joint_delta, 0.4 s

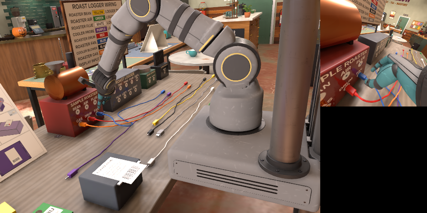R joints -9 47 -15 96 98 -27 -12, 609 -124 94, 52 0 -85, 12 -99 7, 15, tips 12 21 104, 13 59 105, 5 37 61. Torso joints 583. Base. Camera -48 617 448, 43 -82 -37, -90 -44 -8

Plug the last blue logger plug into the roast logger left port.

R463454516548473469347501t499500500i500500500m501500501 B500500500
